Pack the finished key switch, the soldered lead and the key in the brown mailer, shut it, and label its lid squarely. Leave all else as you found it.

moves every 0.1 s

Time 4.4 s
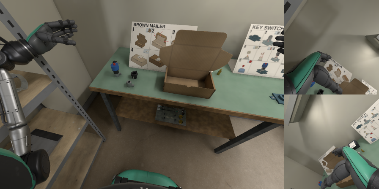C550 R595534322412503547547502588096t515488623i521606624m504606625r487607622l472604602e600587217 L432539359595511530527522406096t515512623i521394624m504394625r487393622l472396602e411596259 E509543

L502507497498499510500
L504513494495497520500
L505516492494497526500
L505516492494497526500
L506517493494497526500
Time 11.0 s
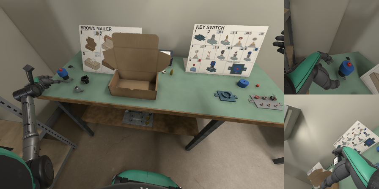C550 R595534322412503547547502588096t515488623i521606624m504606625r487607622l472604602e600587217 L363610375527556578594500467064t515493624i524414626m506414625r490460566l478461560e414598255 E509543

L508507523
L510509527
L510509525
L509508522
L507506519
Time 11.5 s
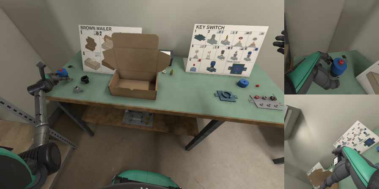C550 R595534322412503547547502588096t515488623i521606624m504606625r487607622l472604602e600587216 L367614387527556578594500467064t515493624i524414626m506414625r490460566l478461560e417596265 E509543

L504503511
hold
hold
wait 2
Lt500497500i500502500m500503500
Lt500492500i500508500m500508500
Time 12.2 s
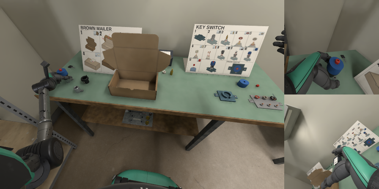C550 R595534322412503547547502588096t515488623i521606624m504606625r487607622l472604602e600587217 L368615390527556578594500467063t515492624i524414626m506414625r490460566l478461560e418595268 E509543

L500500500t500488500i500511500m500512500
Lt500489500i500511500m500512500
Lt500490500i500512500m500512500
Lt500490500i500501500m500512500
Lt500490500m500512500
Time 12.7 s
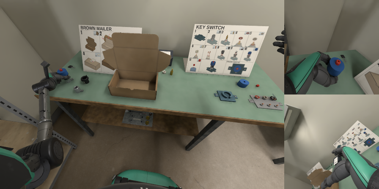C550 R595534322412503547547502588096t515488623i521606624m504606625r487607622l472604602e601587217 L368615390527557578594500467034t515479625i524428626m506431626r490460566l478461560e418595268 E509543

Lt501493498i500505498m500502498r500500499l501500499
Lt501486496i499511498m500506496r500500497l501500497
hold
Lt502484496m500507497r500500497l501500497
Lr500500497l501500498
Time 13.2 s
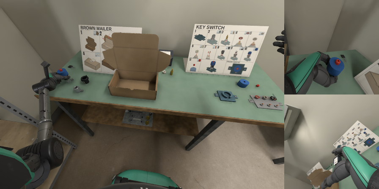C550 R595534322412504547547502588096t515488623i521606624m504606625r487607622l472604602e601587216 L368615390527557578594500467031t515477624i523430625m506431625r490460563l479461557e418595268 E509543

Lr500500497l500500498
Lm499508497r500500497l500500498
hold
Lr500500497l500499498
hold
L500498499
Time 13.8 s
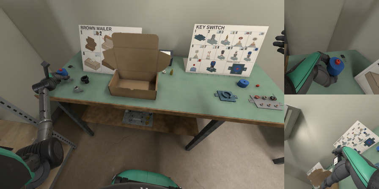C550 R595534322412504547547502588096t515488623i521606624m504606625r487607622l472604602e601587216 L368615390527556578594500467031t515477624i523430625m506431625r490460558l479460553e418595268 E509543

L500497499m500507498r500499498l500499498
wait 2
L500499500r499498499l500499499
hold
L500495500
L500489499
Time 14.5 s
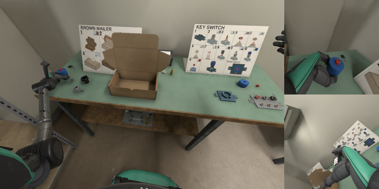C550 R595534322412504547547502588096t515488623i521606624m504606625r487607622l472604602e601587216 L368614390527556578594500467031t515477624i523430625m506431625r490458556l478458551e418595268 E509543

L500481499
L502473499t502484496m500508497r500499500
L509465500497503501500t502481495i500509498m500509497e494497502
L521458501493507503500t502479494i500510498m500511496e491494504
L535460501489511506500t502478494i499511498
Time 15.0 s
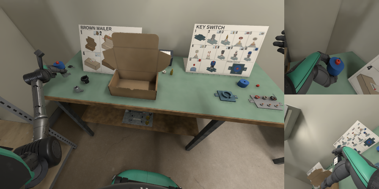C550 R595534322412504547547502588096t515488623i521606624m504606625r487607622l472604602e601587216 L372600390529560574593500463031t515476624i524430625m506431625r490457556l478458551e416594269 E509543

L550468501485516509500
L560479499482519512500
L565486497482521514500
L566492493483521515500
L566494490485521516500
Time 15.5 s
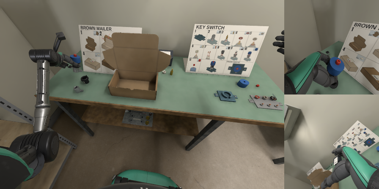C550 R595534322412503547547502588096t515488623i521606624m504606625r487607622l472604602e600587216 L402591387531584544577504436030t515476624i523431625m507431625r490457556l478458551e415590273 E509543

L566494487486520517500
L566493485487520518500
L566493483488520518500e505494512
L565492481490520519500e506494512
L565493478491519520500e510494512
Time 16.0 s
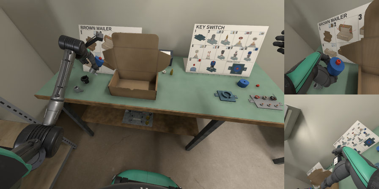C550 R595534322412503547547502588096t515488623i521606624m504606625r487607622l472604602e600587216 L434589378512598516549509413030t515476624i523432625m507431625r490457556l478458551e418588279 E509543

L565494477493520520500e514495513
L565498478494521521500e516495513
L563503480495521523500e517495513
L556513487497521524500
L545528497499521523500t503477493i500508498
